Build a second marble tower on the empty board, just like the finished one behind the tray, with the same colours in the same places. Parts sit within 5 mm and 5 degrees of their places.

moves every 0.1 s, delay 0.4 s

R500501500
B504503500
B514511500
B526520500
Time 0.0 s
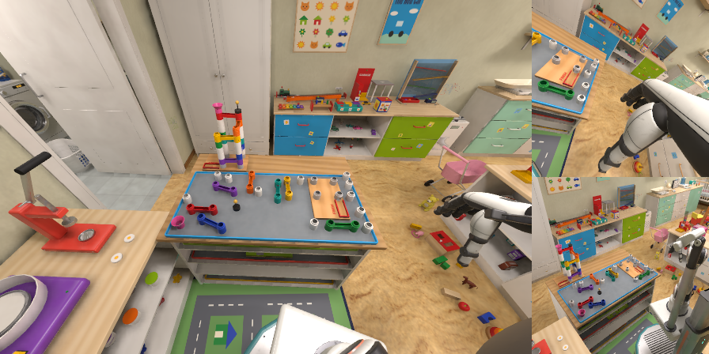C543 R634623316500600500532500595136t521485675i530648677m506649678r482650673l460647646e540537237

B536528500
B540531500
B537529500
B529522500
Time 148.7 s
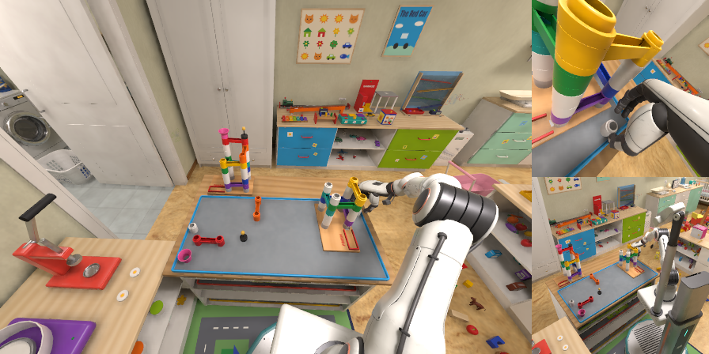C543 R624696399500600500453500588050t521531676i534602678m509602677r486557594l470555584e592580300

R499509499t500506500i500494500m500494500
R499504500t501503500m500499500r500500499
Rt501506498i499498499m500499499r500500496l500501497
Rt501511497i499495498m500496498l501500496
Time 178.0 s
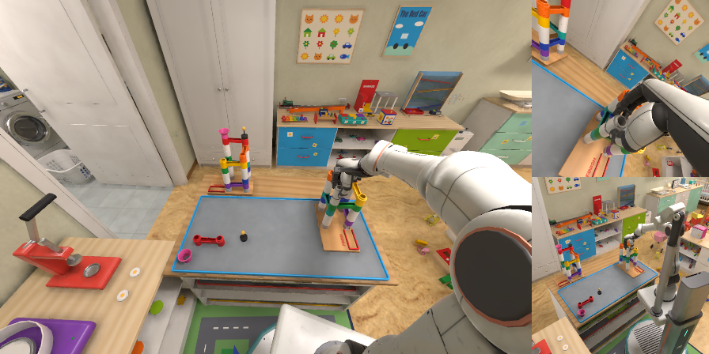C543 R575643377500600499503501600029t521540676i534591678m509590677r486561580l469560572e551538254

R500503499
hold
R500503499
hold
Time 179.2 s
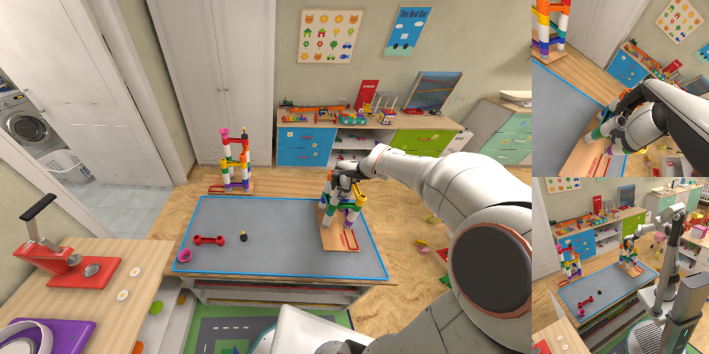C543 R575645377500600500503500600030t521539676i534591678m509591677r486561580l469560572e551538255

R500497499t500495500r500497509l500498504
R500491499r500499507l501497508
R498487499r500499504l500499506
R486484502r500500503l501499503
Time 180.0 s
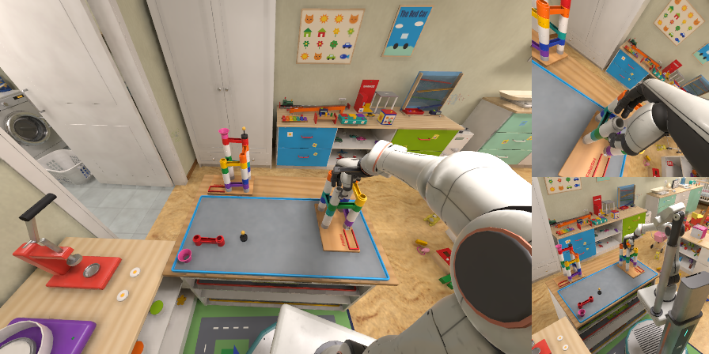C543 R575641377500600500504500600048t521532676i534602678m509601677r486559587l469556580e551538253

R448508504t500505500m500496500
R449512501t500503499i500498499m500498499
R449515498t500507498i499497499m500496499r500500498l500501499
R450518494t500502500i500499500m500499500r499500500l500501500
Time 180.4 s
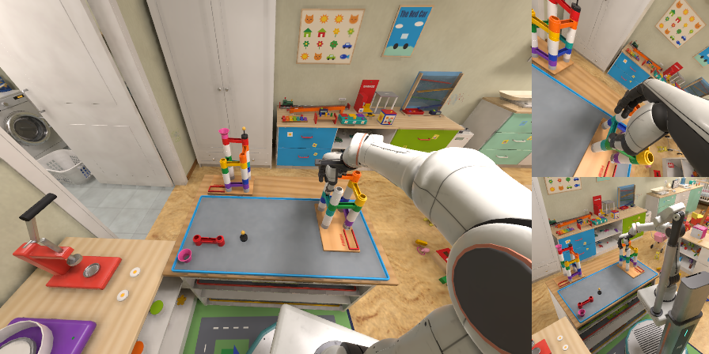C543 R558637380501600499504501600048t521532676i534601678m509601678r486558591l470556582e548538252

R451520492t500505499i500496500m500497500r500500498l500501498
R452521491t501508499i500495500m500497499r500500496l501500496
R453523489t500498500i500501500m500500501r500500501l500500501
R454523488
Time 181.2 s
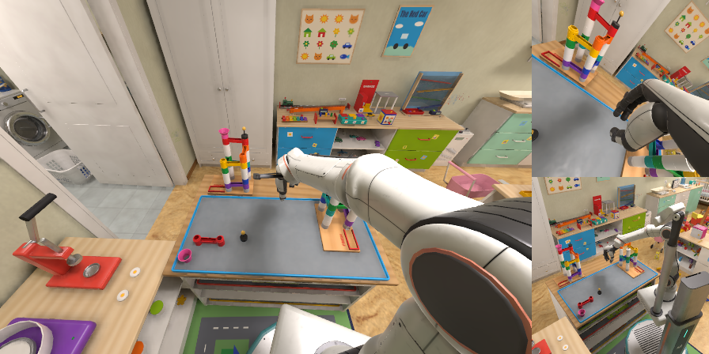C543 R514651377501600499503501600027t522544675i533592678m509594677r486557590l470556582e542539257

R455525486
R455524487
R454524487
R455525487
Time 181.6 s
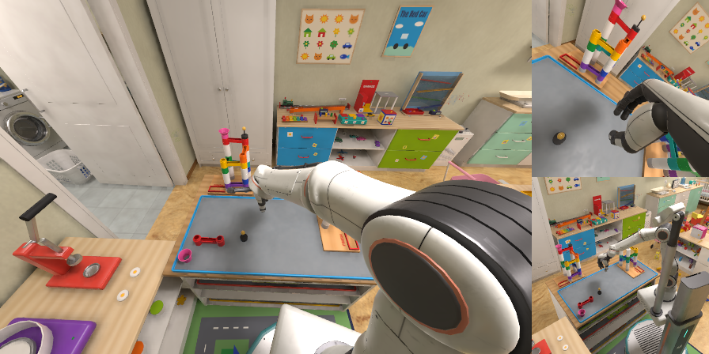C543 R494661372501600499503501600037t521537677i534595678m509596678r486557593l470556585e536541263

R455525487
R455525487
R455524487
R455524487501499501500
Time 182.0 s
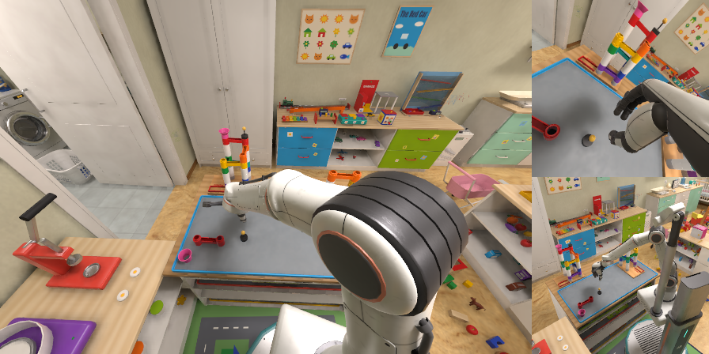C543 R474672366501600499503501600037t522537677i534595678m509596678r486557593l470556585e526545269

R457523487
R461521489
R467518491
R476513493
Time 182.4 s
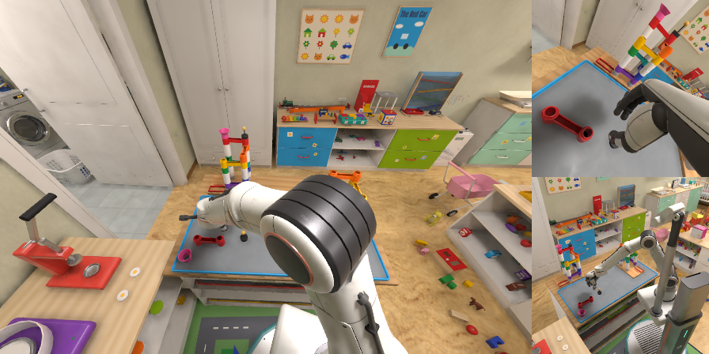C543 R453683361501600499503501600037t522537677i534595678m509596678r486557593l470556585e513551274

R484509494
R493505497
R499502499
hold
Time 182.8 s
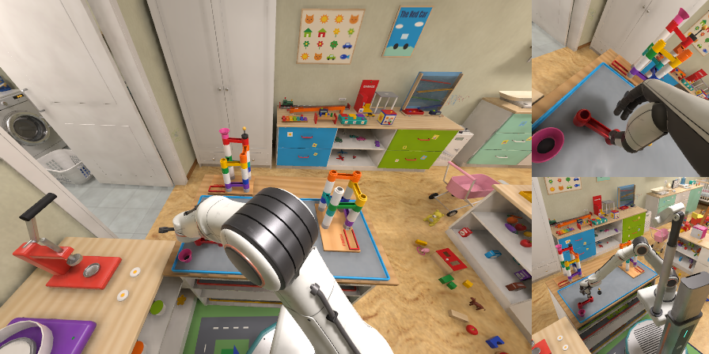C543 R436692356501600500503500600037t522537677i534595678m509596678r486557593l470556585e501560277

hold
hold
hold
R501500500
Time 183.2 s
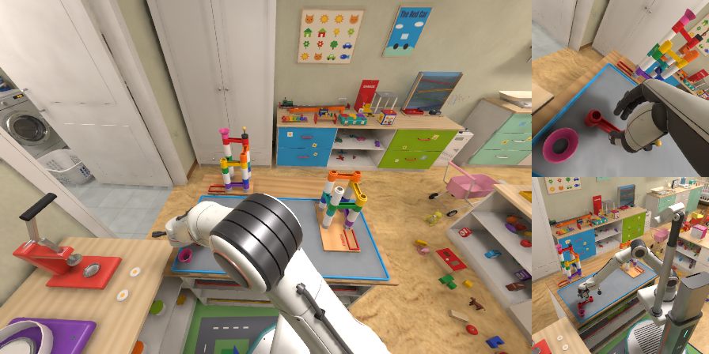C543 R431694355501600500503500600037t522537677i534595678m509596678r486557593l470556585e498562277

hold
R501500500
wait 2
R502508499
R502516499
R502522499
R501522499500500501500t500503500i500498500m500497500
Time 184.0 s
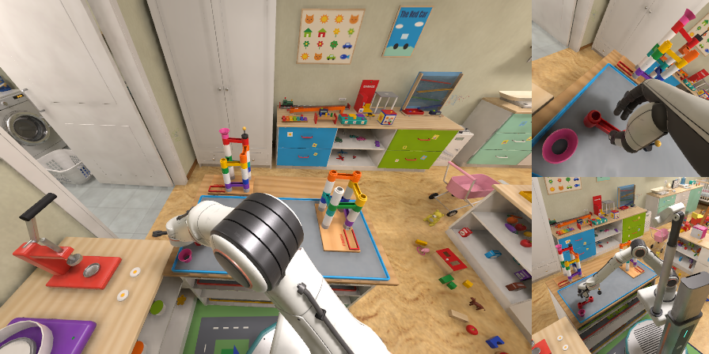C543 R431694355500600500503500600037t522537677i534595678m509596678r486557593l470556585e498562277

R501519499t500509500i500493500m500491500
R501515499t500513500i500489500m500488500
R500509500i500489500m500494500
R501505500t500504500i500495500m500495500
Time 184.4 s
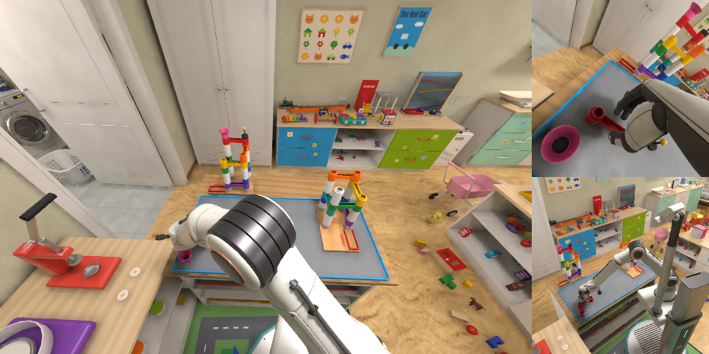C543 R432701355500600500503500600037t522537677i534595678m509596678r486557593l470556585e496564279

Rt500503499i500500499m500498499
Rt501508497i499499499m500495498r500500498l501500498
Rt501513496i499496498m499494497r500500496l501501496
Rt501514496r500500496
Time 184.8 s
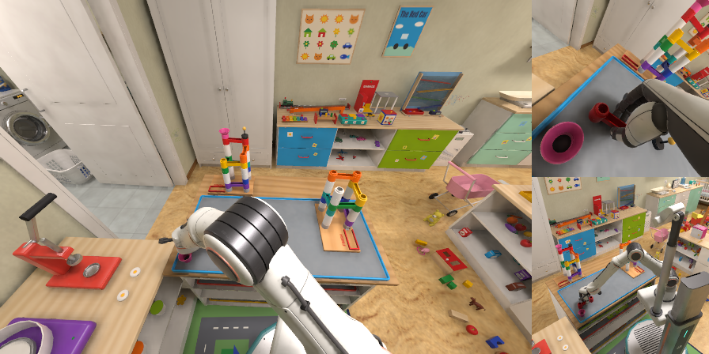C543 R432706355500600500503500600019t521546677i534586678m509586679r486557593l470556585e493568280

Ri499495498m499493497r500500496l501501496
Ri499495499r500500496l501501497
R501500499m500494498r500501496l501501497
R502493499r500501496l500501497
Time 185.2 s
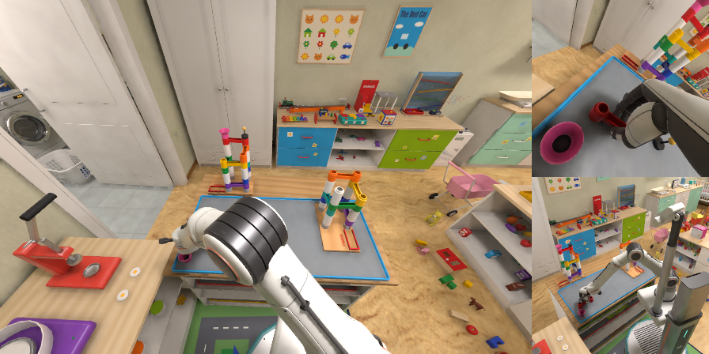C543 R432706355500600500503500600017t522547677i534586678m509585678r486557591l470556582e493568281

R503485500
R512477502500497500500r500501496l500501497
R523474505500493500500
R534473508500490500500r499501497l500501497
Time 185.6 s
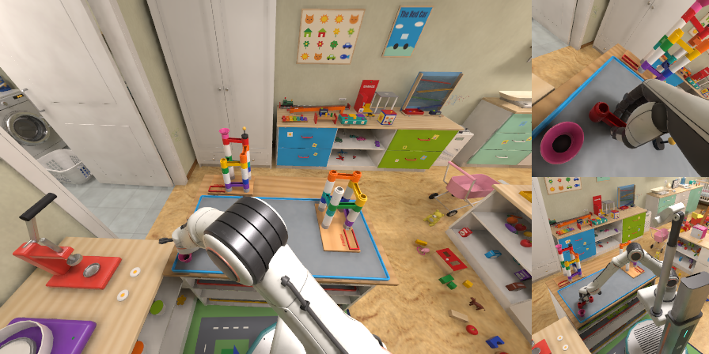C543 R432706355500600500503500600017t521547677i533586678m509585678r486558586l470558578e493568280

R540472510500488500500r499501497l500501497
R542471510499487500500
R541473509499487499500r500502499l500500499
R537476508500489499500
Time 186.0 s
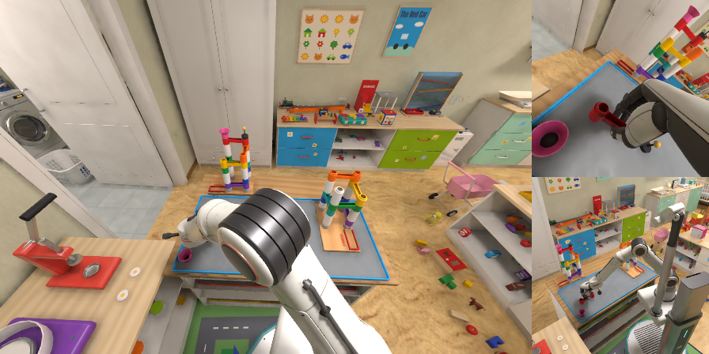C543 R439696357500600500495500600017t521547677i533586678m509586678r486559582l470559574e500561278

R532480507500491500500
R529482506500492500500
R523486504499493500500
R519489503499495500500
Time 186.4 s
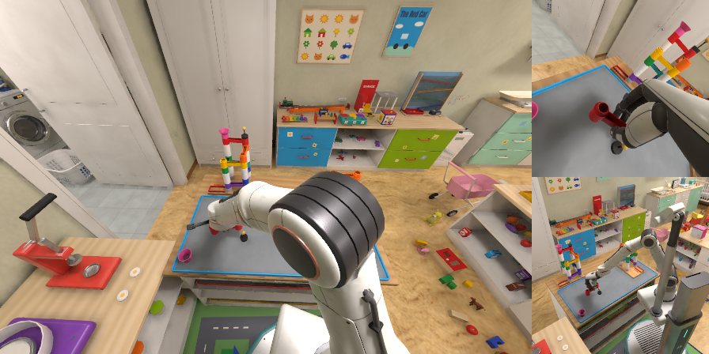C543 R456683361500600500476500597017t521547677i533586678m509586678r486560580l469560572e517550275

R516491503500495499500
R516490503500495499500
R517490503500495500500
R517490502500495500500
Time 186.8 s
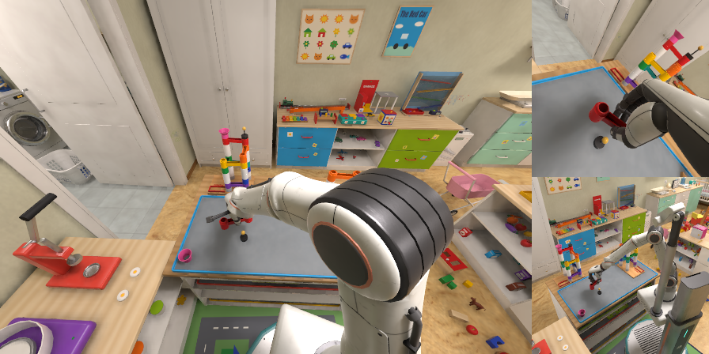C543 R467676364500600500464500593017t521547677i533586678m509586678r486560580l469559572e527545271

R516490502500495500500
R516489503500495500500
R517489504499495500500
R517489504499494500500
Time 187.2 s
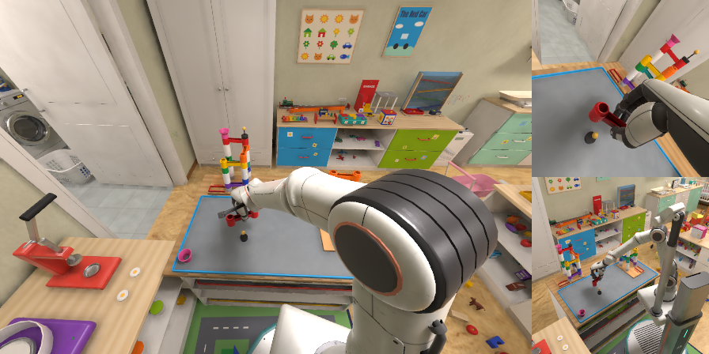C543 R475671366500600500457500590017t521547677i533586678m509586678r486560580l469559572e532543268

R521487504500493500500
R527485505500492500500
R531482506500491500500
R535479508500489500500
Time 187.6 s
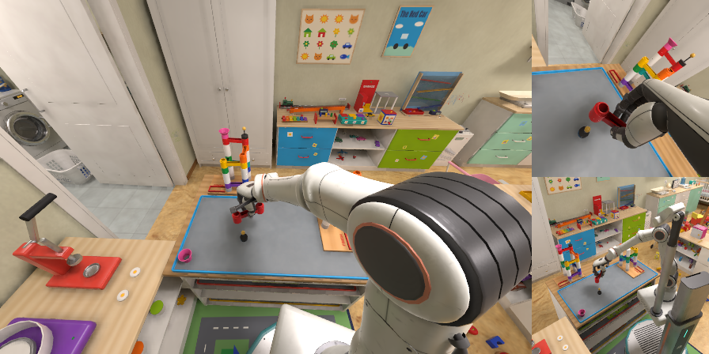C543 R481666368500600500451500587017t522547677i533586678m509586678r486560580l469559572e535542266

R541478509500487500500
R546477511500486500500
R547479510499486499500
R547481510499486499500
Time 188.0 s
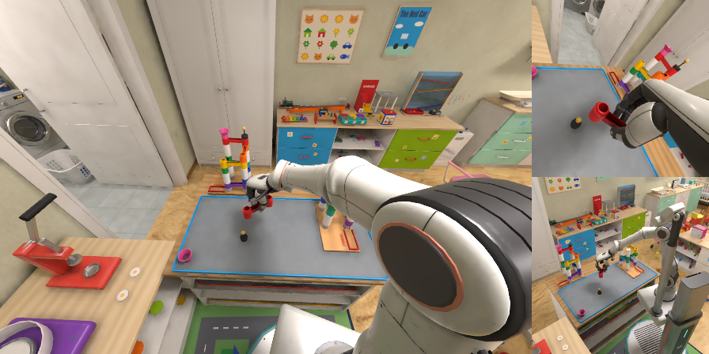C543 R493659370500600500440500580017t522547677i533586678m509586678r486560580l469559572e540540263

R548482510499485499500
R549484510499485499500
R550485511499485499500
R550485511499485499500
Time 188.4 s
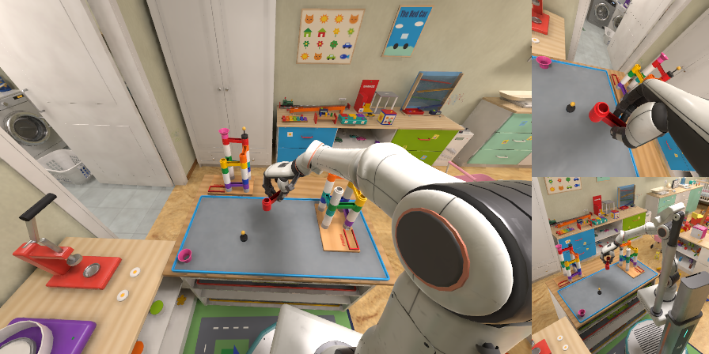C543 R512648375500600501424499565017t522547677i533586678m509586678r486560580l469559572e545540264

R549486510499486499500
R550486510498485499500
R550486510498485499500
R550486511499485499500
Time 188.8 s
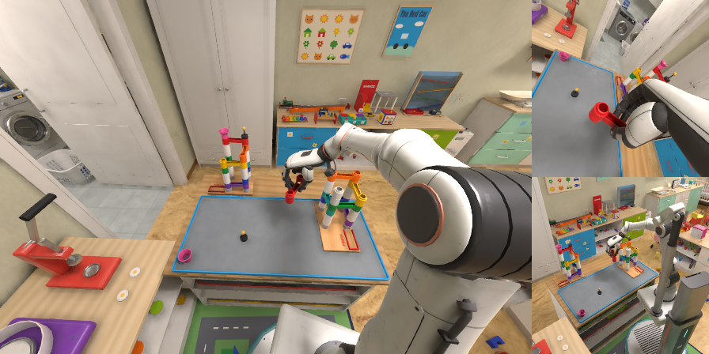C543 R533640381499600501411499546017t522547677i533586678m509586678r486560580l469559572e551543272

R548486510499486499500
R544488508498487498500
R537491507498489498500
R528494505499492499500
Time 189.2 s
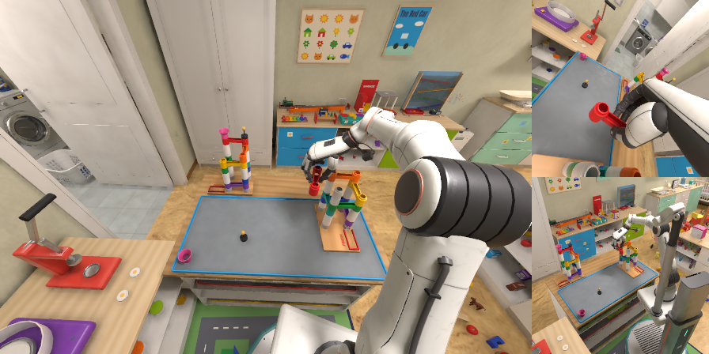C543 R554633386499600501403499525017t522547677i533586678m509586678r486560580l469559572e559549283

R520496503499494499500
R512498501
hold
hold
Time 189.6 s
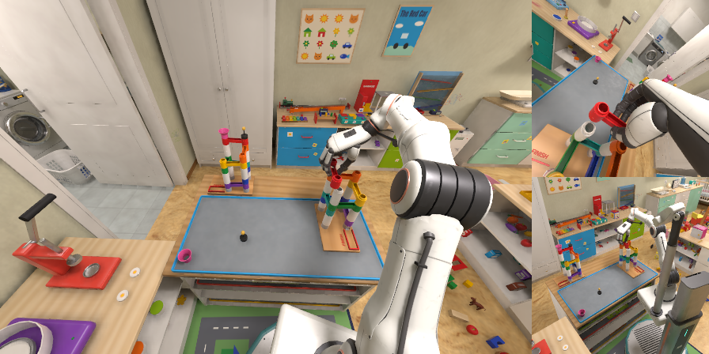C543 R571627390499600501400499507017t521547677i533586678m509586678r486560580l469559572e568560295

hold
R500501499
hold
R500503498500499499500
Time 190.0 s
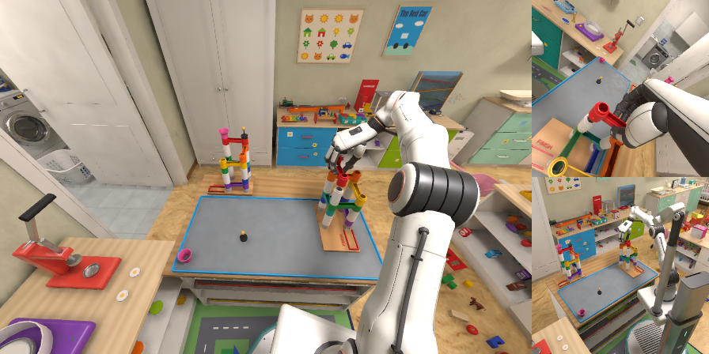C543 R576626391499600500400499503017t522547677i533586678m509586678r486560580l469559572e571565299

R500507498
R501511498500498500500
R501515498
R501516498
R500511498t500512496i499494498r499501499
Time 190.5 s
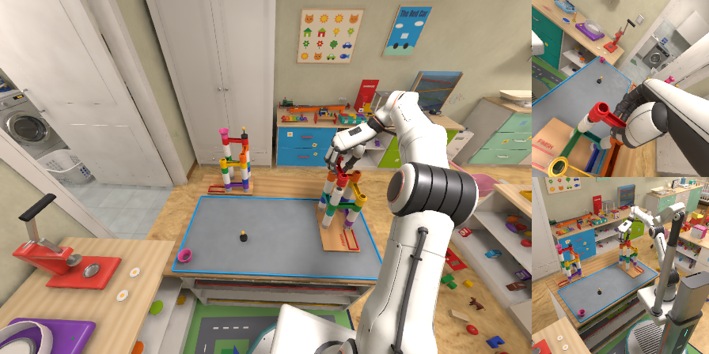C543 R576626391500600500400500502017t522547677i533586678m509586678r486560580l469559572e571565300

R500506498
R500504499
R500505499
R500505499
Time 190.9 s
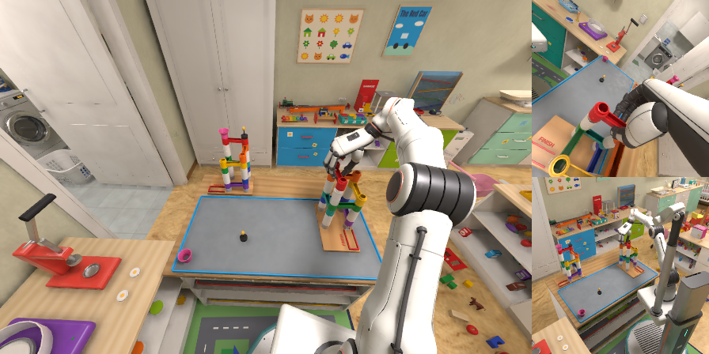C543 R576632391500600500400500500017t522547677i533586678m509586678r486560580l469559572e571566300

R500504499
R500503498
R500504498
hold
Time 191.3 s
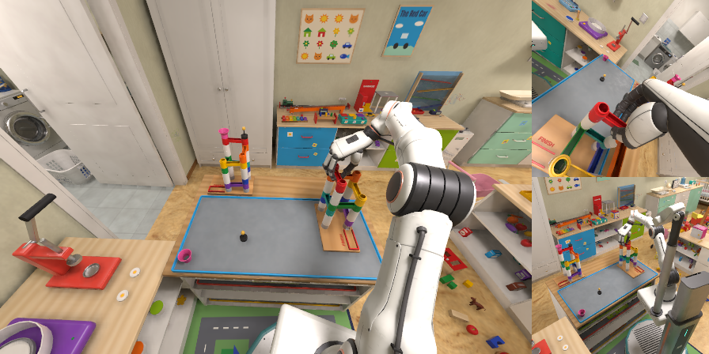C543 R576635391500600500400500500017t521547676i533586678m509586678r485561579l469559572e571566300

hold
R500503499t500507498i500497499m500496499
R500502499t500501500i500499500m500499500
Rt500499500i500501500m500501500
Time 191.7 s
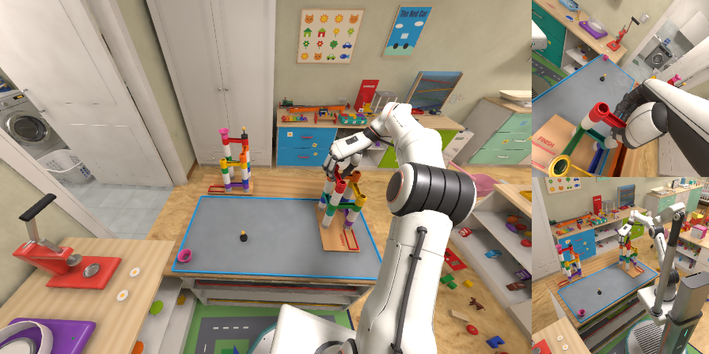C543 R576635391500600500400500500018t521546676i533586677m509585678r485561579l469559572e571565300

Rt500499500i500502500m500502500
Rt500498500i500503500m500503500
Rt500498500i500503500m500503500
R500499498t500494500i500506500m500507500r500498503l501498503
R500496498r500499505l500499505
R500491499m500505500r500497510l501497508
R498488498500501500500i500502500l501498507
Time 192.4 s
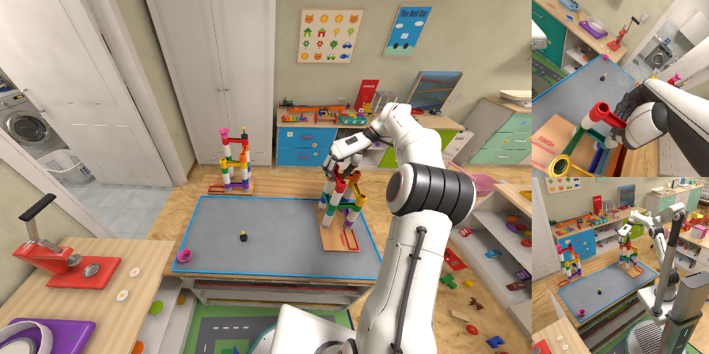C543 R576636391500600500400500500022t521544677i533588678m509588678r485561579l469559572e571566300

R488485495500505500500r500500505l500500504
R475485491500509500500r500500503l501500502
R463491486500513500500r500500503l501500502
R455500484500516500500t500497500i500503500m500503500r500499504l501500502
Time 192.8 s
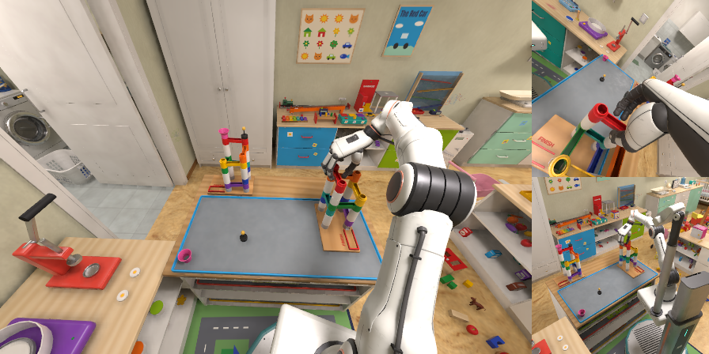C543 R576633391500600500400500501034t521539677i534594678m509594678r485558587l469557579e571565300

R451505483501517500500t500491500i500509500m500508500r500499502l501500502
R450507483501518500500t500486500i500514500m500513500r500499501l501499502
R452508483501518501500t500485500i500514500m500514500
R452510482501518501500
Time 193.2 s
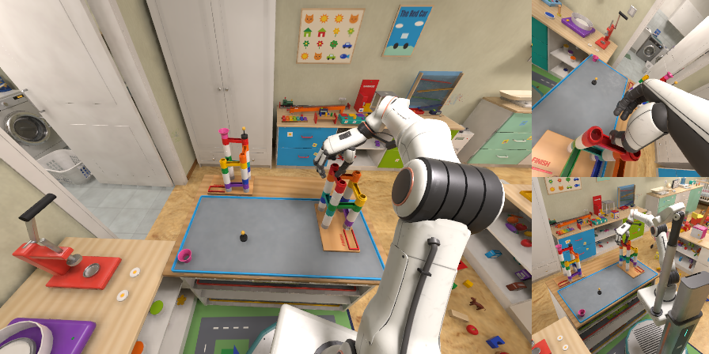C543 R563628387500600499401500516035t521539677i533595678m509595678r485558592l469556583e565556292

R453512483501517500500
R453515483501516500500
R454517484501516501500
R454519483502517501500
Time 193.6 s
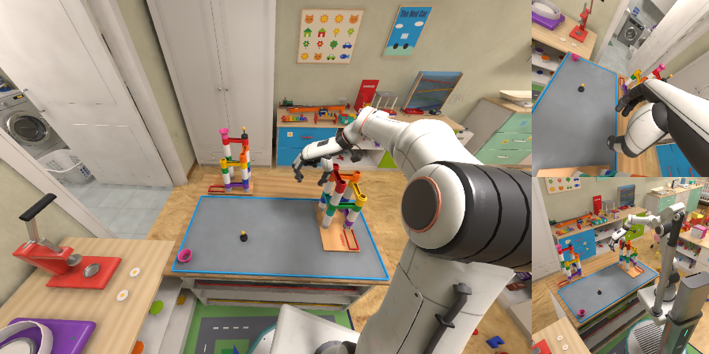C543 R542632380501600499410501543064t521524677i534610678m509609678r486557594l470555585e555545275

R455521483502517501500
R456521484501516500500
R459520486501514500500
R462519487501513501500
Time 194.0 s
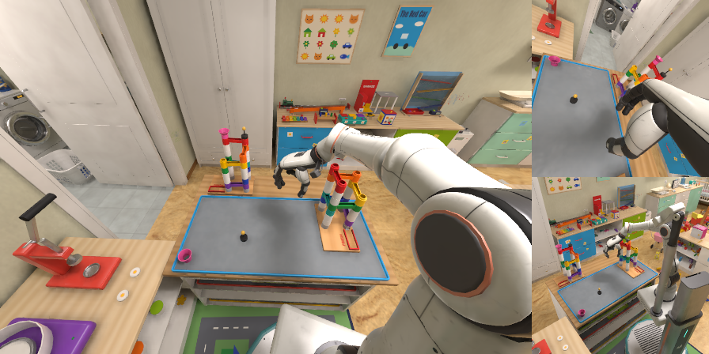C543 R521639373501600499424501565069t521521677i534612678m509612678r486557594l470555585e548540261

R468518488501512501500
R473515490501510500500
R476512491501508500500
R476512491501508500500
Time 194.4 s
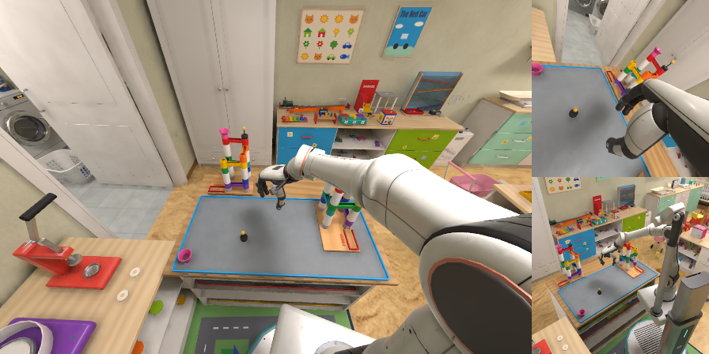C543 R503647367501600499441501581069t521521677i534612678m509612678r486557594l470555585e545538253

R477512491500508500500
R478512492500508501500
R480511493500508501500
R480511492501508501500
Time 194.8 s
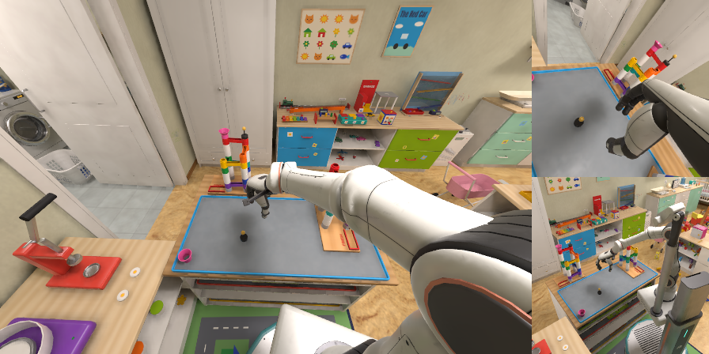C543 R491654363501600500454501589069t521521677i534612678m509612678r486557594l470555585e542538253

R478511492501508500500
R476513491500509500500
R475514491500510500500
R473515491501511500500
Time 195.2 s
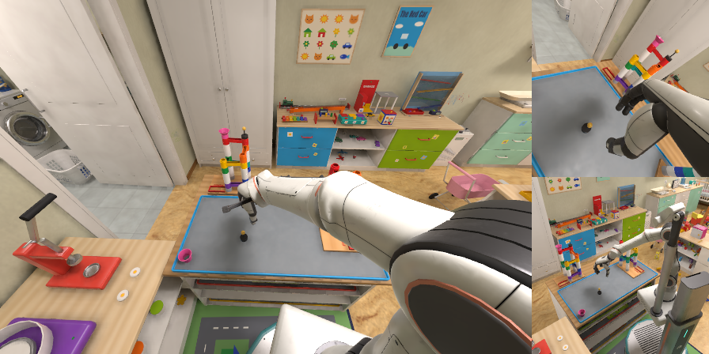C543 R481658359500600499465501594069t521521677i534612678m509612678r486557594l470555585e539539255

R466517489501513501500
R459522486500515501500
R456523484500516500500
R457523484500516500500
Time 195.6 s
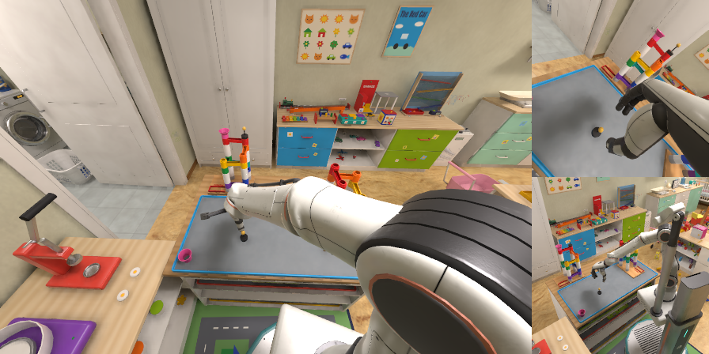C543 R470664355501600499479501598069t521521677i534612678m509612678r486557594l470555585e534540258

R457523484500515501500
R457523485500515501500
R456523485500516500500
R456524485500516500500
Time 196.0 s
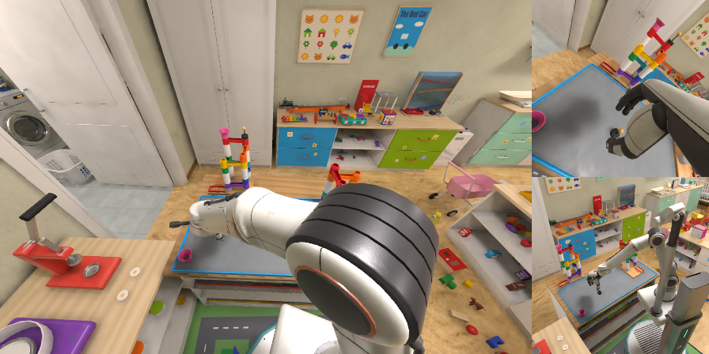C543 R452673349501600500502500600069t521521677i534612678m509612678r486557594l470555585e521544264

R457524485500515500500
R460522485500514501500
R465519487500513501500
R471515490500511501500
